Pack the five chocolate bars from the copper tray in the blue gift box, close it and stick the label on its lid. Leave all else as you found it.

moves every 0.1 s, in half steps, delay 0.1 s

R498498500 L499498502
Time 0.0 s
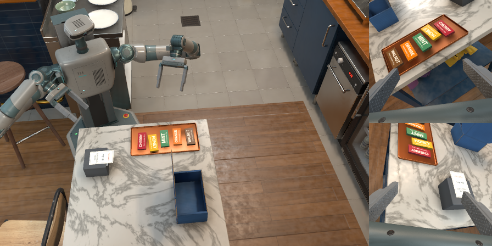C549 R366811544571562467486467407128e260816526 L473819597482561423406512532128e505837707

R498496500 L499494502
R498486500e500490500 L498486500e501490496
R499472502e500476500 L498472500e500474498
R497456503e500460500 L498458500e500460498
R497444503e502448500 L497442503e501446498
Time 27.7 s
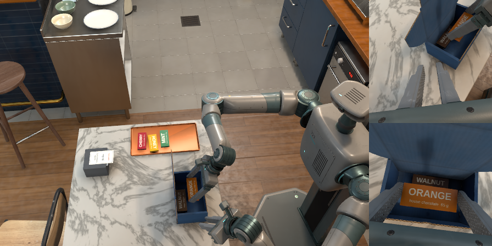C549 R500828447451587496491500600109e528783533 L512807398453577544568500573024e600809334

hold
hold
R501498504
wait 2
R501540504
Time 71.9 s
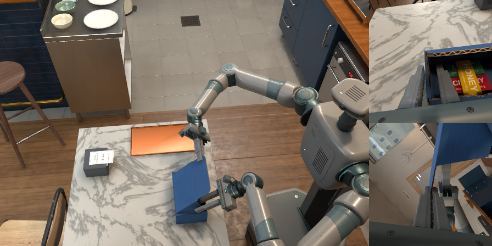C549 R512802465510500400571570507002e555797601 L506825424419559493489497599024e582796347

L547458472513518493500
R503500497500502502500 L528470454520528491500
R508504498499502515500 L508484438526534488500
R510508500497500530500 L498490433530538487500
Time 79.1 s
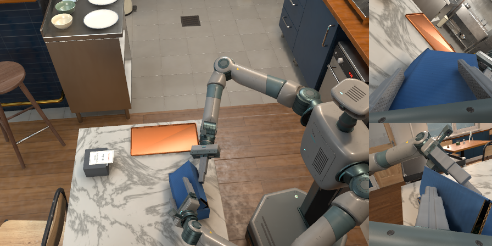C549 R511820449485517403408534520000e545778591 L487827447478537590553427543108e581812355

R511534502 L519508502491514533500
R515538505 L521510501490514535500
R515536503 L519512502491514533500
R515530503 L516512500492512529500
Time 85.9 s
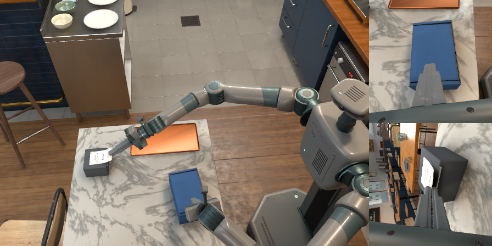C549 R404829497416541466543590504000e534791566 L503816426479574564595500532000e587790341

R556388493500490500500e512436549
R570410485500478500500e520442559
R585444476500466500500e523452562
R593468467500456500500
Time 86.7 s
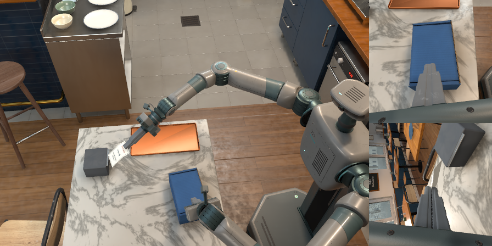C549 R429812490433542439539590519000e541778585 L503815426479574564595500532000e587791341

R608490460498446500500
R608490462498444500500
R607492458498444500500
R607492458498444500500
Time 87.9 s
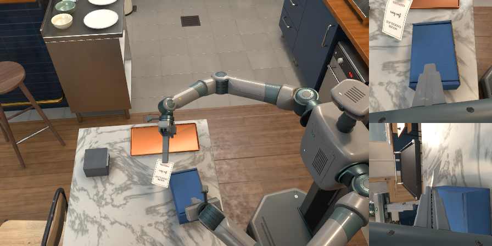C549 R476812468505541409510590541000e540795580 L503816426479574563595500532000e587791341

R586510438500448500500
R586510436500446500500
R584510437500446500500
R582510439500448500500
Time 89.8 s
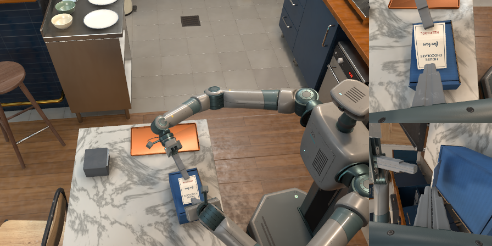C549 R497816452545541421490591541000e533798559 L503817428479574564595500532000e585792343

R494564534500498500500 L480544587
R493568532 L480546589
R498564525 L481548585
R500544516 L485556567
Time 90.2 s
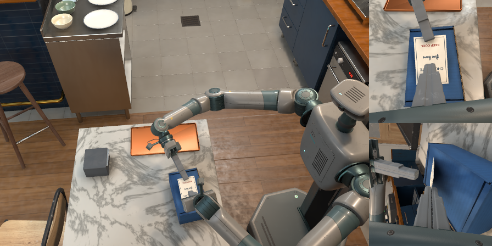C549 R496826457546541421490591541000e534803560 L499824442479574563595500532000e579795351

L493560547
L498546519
R502500501 L505526495
L510508471
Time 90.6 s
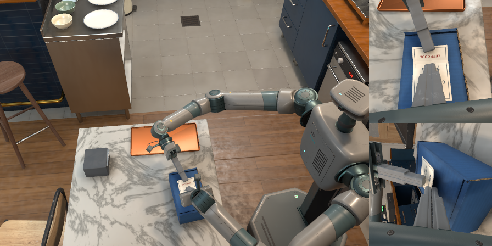C549 R495831458546541421490591541000e535805561 L498832449479574564595500532000e578799354

L514510454
R502494501 L516508439
R500490502500500500514 L516508439
L513508450
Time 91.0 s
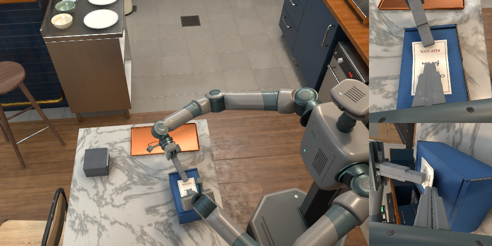C549 R496831458546541421490591541000e535805561 L499832444478573565595500532000e581800349

hold
hold
R501498504 L504506491
R495498522
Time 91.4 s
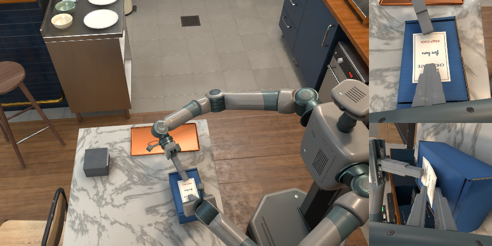C549 R496830459546541421490591541014e535804561 L500832439478573565595500532000e583801348

R492494537502500500486
R496482519511500502500
R506472484520500506500e486452485
R517480442527500508500
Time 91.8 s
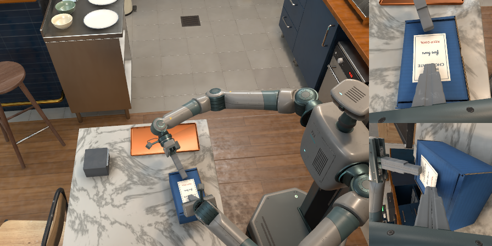C549 R494829462546543422490590543000e534801562 L500832439478573564595500532000e583800347

R523500423529500508500
R522524427522500505500
R515538443
R507534478
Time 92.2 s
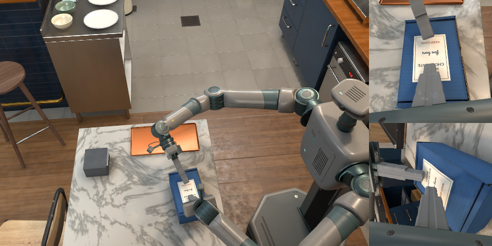C549 R497829451544555429487582555000e532796555 L500832439478573564595500532000e583800348

R498520509
R493510532
R489506548
R487508557
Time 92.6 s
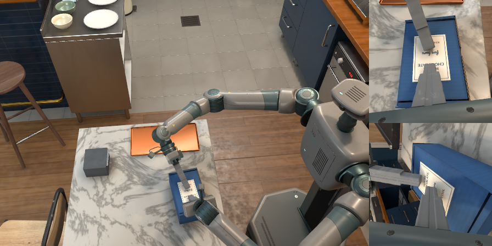C549 R497832451544555429486582555000e532798556 L500832439478573564595500532000e583800347

R487508557
R490508544
hold
hold
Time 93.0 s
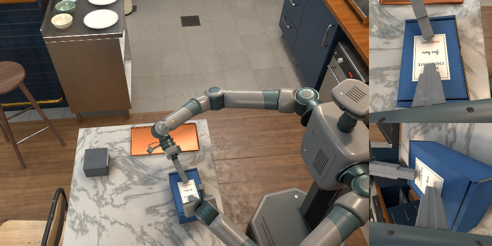C549 R496832458544554429486583554000e533798559 L500832439478573564595500532000e583800347

hold
hold
R498506511
R498496511 L501496498
R498480511 L501480498
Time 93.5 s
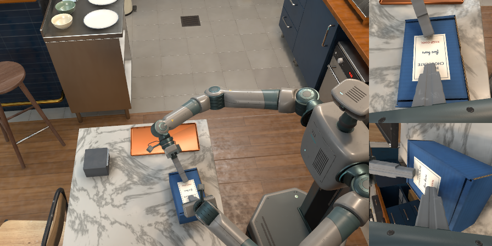C549 R496832458544554429486583555000e533798559 L500832439478574564595500532000e583800347

R499454523 L509452487
R503420540 L523418468
R512404567500500502540 L542404445500500500540
R518408592500500502540 L560410424500500500540
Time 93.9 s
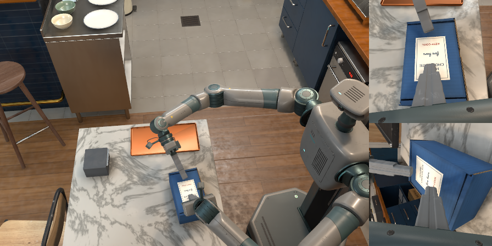C549 R495825463544555429487582556000e533792564 L501825436479574564595500532000e584795344

R522422608500500500540 L570424413500500500540
R523432614500500498527 L575432408500500500527e568466432
R521448598 L564446423
R515464562 L542466451
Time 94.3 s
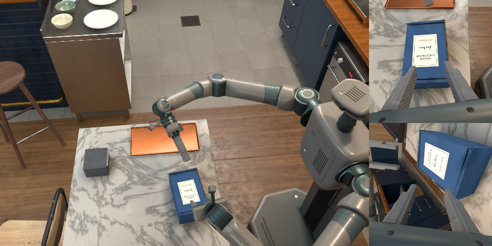C549 R498812479543556429487582556060e538788578 L512813422478574563595500533060e595789333

hold
hold
hold
hold
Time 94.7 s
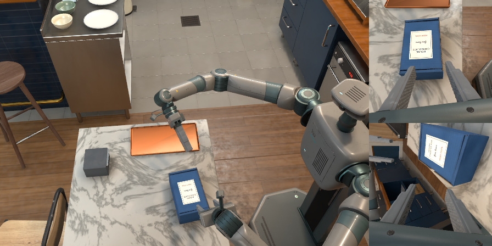C549 R499809485544555429487582556060e539787580 L515810418478574564595500532060e597788331

R504498501
hold
hold
R504500501 L502498501
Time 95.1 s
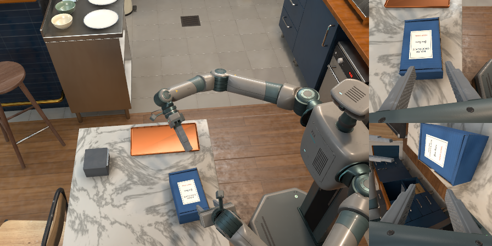C549 R499809485544555429487582556060e539787580 L516810418479574564595500532060e597788331

hold
R504498501
hold
hold
hold
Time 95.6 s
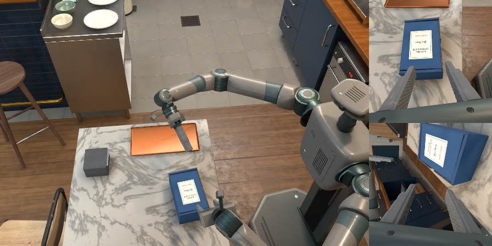C549 R500809485544555429487582556060e539787580 L516810418479574564595500532060e597788331

hold
hold
hold
hold
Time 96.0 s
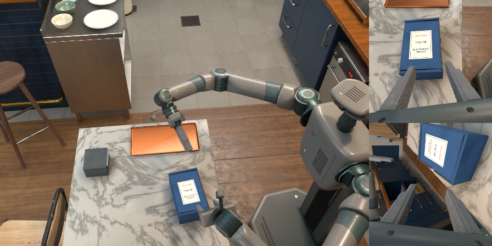C549 R499809485544555429487582556060e539787580 L516810418479574564595500532060e597788331

hold
hold
hold
hold
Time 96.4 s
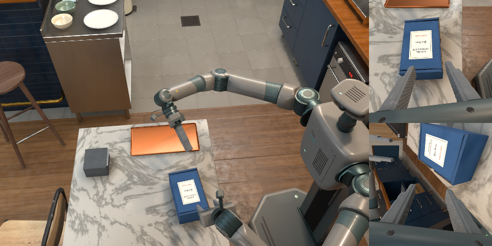C549 R499809485544555429487582556060e539787580 L516810418479574564595500532060e597788331

done
